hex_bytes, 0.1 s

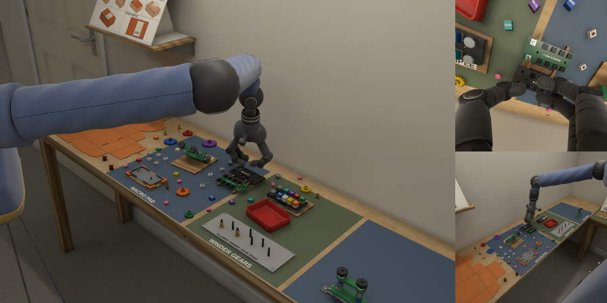R 83 824 1396, 2 99 13, -90 -4 42, 17, tips 0 -20 158, 15 19 160, -15 19 160. Base. Camera 1699, 1 49 87, 100 -1 0

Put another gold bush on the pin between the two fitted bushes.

6E987A8637FA7EB924E44800800800800800800800800800800800800
